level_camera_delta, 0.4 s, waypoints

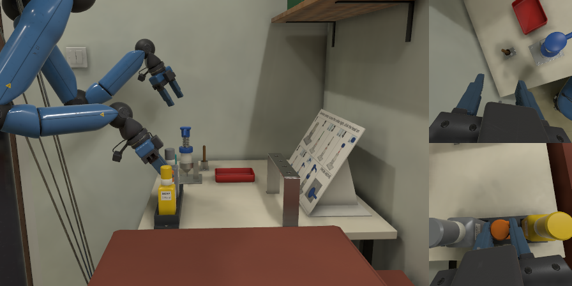R -141 343 1117, 58 81 8, 14 0 -99, 31. L -159 166 1557, 46 87 18, -48 42 -77, 56. Base. Camera 466, 0 22 98, 100 1 0

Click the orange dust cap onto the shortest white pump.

R500504500500500500515 L501501500500501500500 B500500500
